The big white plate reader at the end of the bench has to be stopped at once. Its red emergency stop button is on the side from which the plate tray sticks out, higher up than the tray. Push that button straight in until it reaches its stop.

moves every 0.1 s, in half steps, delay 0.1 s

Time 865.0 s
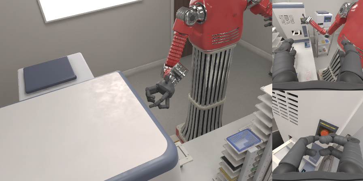C538 R498682450434525429425476562000t500500647i518511608m482511608r482488608e533712560 L673643547406529482482501598126t518574647i518426647m482426647r482574647e747679617

R464524486502518496500
R479510494501510498500
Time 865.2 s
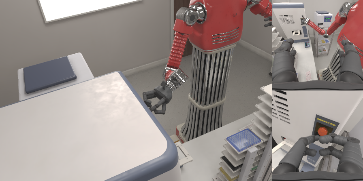C538 R493687448428526436431477568000t500500647i518511608m482511608r482488608e536712557 L673643547406529482482501598126t518574647i518426647m482426647r482574647e747679617

R490502497
hold
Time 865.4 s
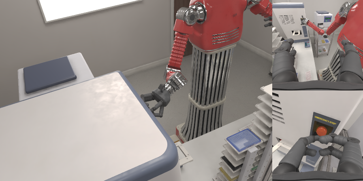C538 R491688447425527439434477571000t500500647i518511608m482511608r482488608e537711555 L673643547406529482482501598126t518574647i518426647m482426647r482574647e747679617

hold
hold
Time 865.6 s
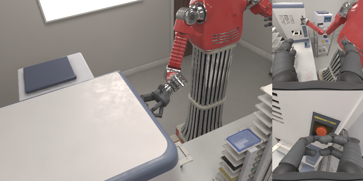C538 R490688447425527439434477571000t500500647i518511608m482511608r482488608e537711555 L673643547406529482482501598126t518574647i518426647m482426647r482574647e747679617

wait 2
R500496504
hold
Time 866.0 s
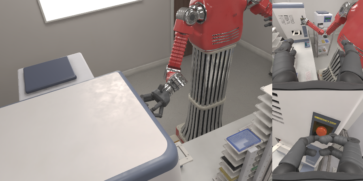C538 R490688447425527439434477571000t500500647i518511608m482511608r482488608e536711555 L673643547406529482482501598126t518574647i518426647m482426647r482574647e747679617

R499496502
hold
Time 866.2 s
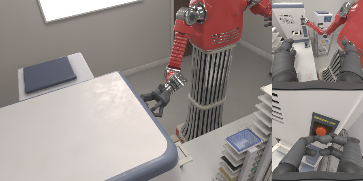C538 R490688447425527439434477571000t500500647i518511608m482511608r482488608e536711555 L673643547406529482482501598126t518574647i518426647m482426647r482574647e747679617

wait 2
R494496499
R489496499
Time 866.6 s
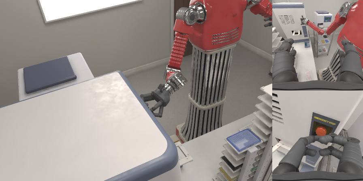C538 R490688447425527439434477571000t500500647i518511608m482511608r482488608e536711555 L673643547406529482482501598126t518574647i518426647m482426647r482574647e747679617

R487496498
R490496497
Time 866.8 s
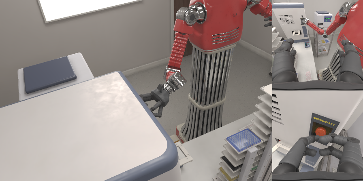C538 R489688447425527439434477571000t500500647i518511608m482511608r482488608e536711555 L673643547406529482482501598126t518574647i518426647m482426647r482574647e747679617

R490494497
R487494498
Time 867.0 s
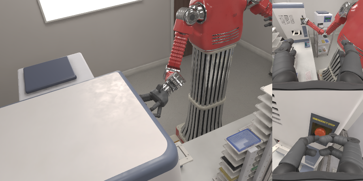C538 R488688446425527439434477571000t500500647i518511608m482511608r482488608e535710554 L673643547406529482482501598126t518574647i518426647m482426647r482574647e747679617

R487496498
R488498496
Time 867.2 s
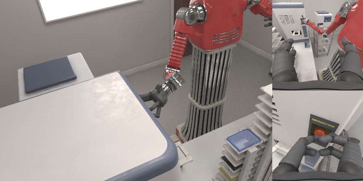C538 R487688446425527439434477571000t500500647i518511608m482511608r482488608e535710554 L673643547406529482482501598126t518574647i518426647m482426647r482574647e747679617

R490498497
R490496497
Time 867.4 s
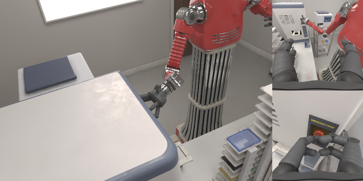C538 R486688445425527439434477571000t500500647i518511608m482511608r482488608e534710553 L673643548406529482482501598126t518574647i518426647m482426647r482574647e747679617

R486498497
R482498495e488494496
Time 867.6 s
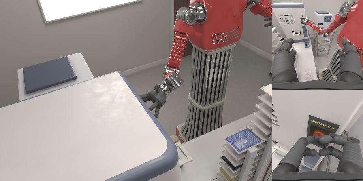C538 R486687445425527439434477571000t500500646i518511608m482511608r482488608e534709553 L673643548406529482482501598126t518574647i518426647m482426647r482574647e747679617

R480498495e488492496
R485498495t500501500e493494496
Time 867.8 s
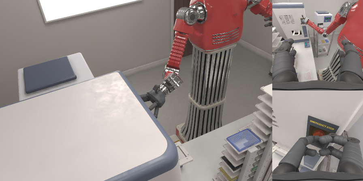C538 R484687445425527439434477571000t500500646i518511608m482511608r482488608e533709553 L673643548406529482482501598126t518574647i518426647m482426647r482574647e747679617

R480498495e494494495
R475498492e492494494
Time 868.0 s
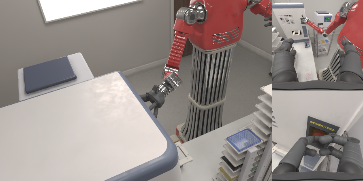C538 R484687445426527439433477571000t500500646i518511608m482511608r482488608e533709553 L673643548406528482482501598126t518574647i518426647m482426647r482574647e747679618

R494500499500500500500t501499501
R493500501500502500500
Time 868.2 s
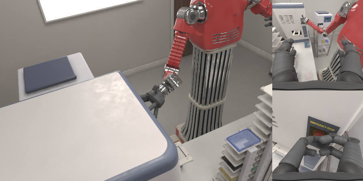C538 R484687444426527439433477571000t500501646i518511608m482511608r482488608e533709553 L674644548406528482482501598126t518574647i518426647m482426647r482574647e747679618

hold
Rt501499502
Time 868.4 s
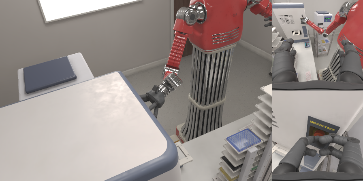C538 R484687444426527439434477571000t500501646i518511608m482511608r482488608e534709553 L673643548406529482482501598126t518574647i518426647m482426647r482574647e747679618

hold
hold
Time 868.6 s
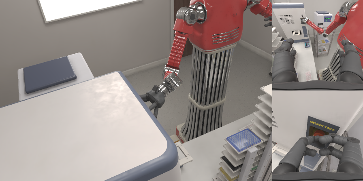C538 R484687444425527439434477571000t500501647i518511608m482511608r482488608e533709553 L673643548406528482482501598126t518574647i518426647m482426647r482574647e747679618

R511498510t501498501
R533498519
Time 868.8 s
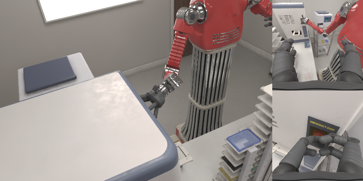C538 R484687445425527440434477571000t500501647i518511608m482511608r482488608e534709553 L673643548406529482482501598126t518574647i518426647m482426647r482574647e747679618

R559500525t500499500e529518519
R578498533t500501499e534520522
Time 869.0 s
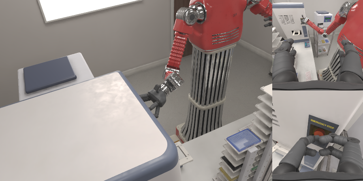C538 R489688447425528439434477571000t501499648i518511608m482511608r482488608e537711555 L673643547406529482482501598126t518574647i518426647m482426647r482574647e747679618

R582498537e540522523
R579498538e543522522
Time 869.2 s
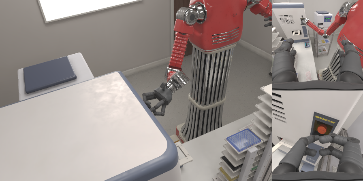C538 R496687449425527439434477571000t501499647i518511608m482511608r482488608e539712556 L673643547406529482482501598126t518574647i518426647m482426647r482574647e747679618

R565498531e536516518
R547498522e526510511
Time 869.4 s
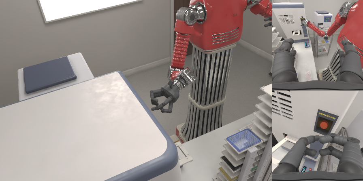C538 R506688454425527439434477571000t501500647i518511608m482511608r482488608e545715560 L673643547406529482482501598126t518574647i518426647m482426647r482574647e747679617

R524498510e515504505
R507498504e505502503
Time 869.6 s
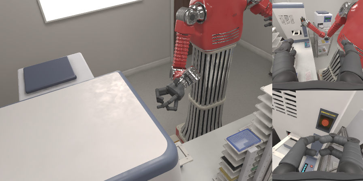C538 R510687456425527439434477571000t501500647i518511608m482511608r482488608e546716560 L673643548406529482482501598126t518574647i518426647m482426647r482574647e747679617

hold
hold
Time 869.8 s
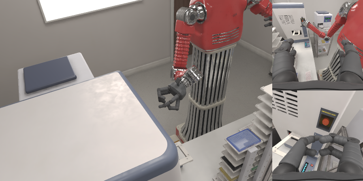C538 R511688456425527440434477571000t501500647i518511608m482511608r482488608e547716560 L673643547406529482482501598126t518574647i518426647m482426647r482574647e747679618

Rt500499501i500500501r500500501
Rt502489504i500503511m500503511r500497511
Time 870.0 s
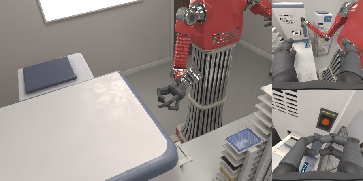C538 R511688456425527440434477571000t501500647i518511608m482511608r482488608e547716560 L673643547406529482482501598126t518574647i518426647m482426647r482574647e747679618

Rt506467507i500520531m500520531r500480531
R499498502t511445504i500546537m500546537r500454537
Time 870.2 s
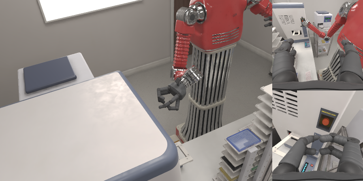C538 R511688456425527440434477571014t503486651i518516623m482516623r482483623e547716560 L673643547406529482482501598126t518574647i518426647m482426647r482574647e747679618

Rt514447498i500555524m500555524r500445524
Rt509462494i500538508m500538508r500462508
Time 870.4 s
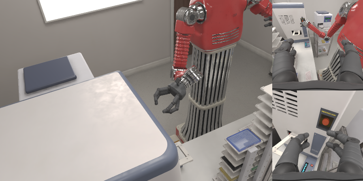C538 R511688456425527440434477571090t512447653i518553648m482553648r482447648e547716560 L673643547406529482482501598126t518574647i518426647m482426647r482574647e747679618

Rt506479494i500521499m500521499r500479499
Rt503490496
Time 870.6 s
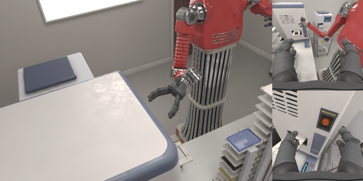C538 R511688456425527440434477571124t516430649i518570648m482570648r482429647e547716560 L673643547406529482482501598126t518574647i518426647m482426647r482574647e747679618

Ri500504499
hold
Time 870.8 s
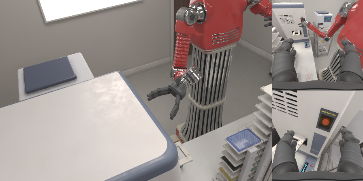C538 R511688456425527440434477571126t518427647i518574647m482574647r482426647e547716560 L673643547406529482482501598126t518574647i518426647m482426647r482574647e747679618

hold
hold
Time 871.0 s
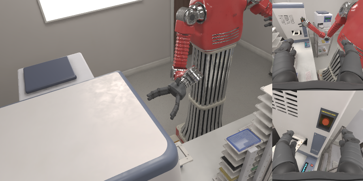C538 R511688456425527440434477571126t518426646i518574647m482574647r482425647e547716560 L673643547406529482482501598126t518574647i518426647m482426647r482574647e747679618

hold
hold
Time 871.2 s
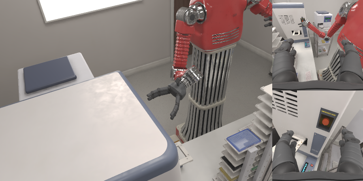C538 R511688456425527440434477571126t518426646i518574647m482574647r482425647e547716560 L673643547406529482482501598126t518574647i518426647m482426647r482574647e747679618

hold
hold
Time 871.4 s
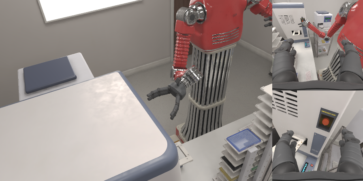C538 R511688456425527440434477571126t518426646i518574647m482574647r482425647e547716560 L673643547406529482482501598126t518574647i518426647m482426647r482574647e747679618

hold
hold
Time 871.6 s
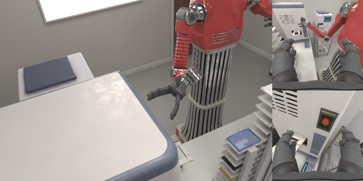C538 R511688456425527440434477571126t518426646i518574647m482574647r482425647e547716560 L673643547406529482482501598126t518574647i518426647m482426647r482574647e747679618

done
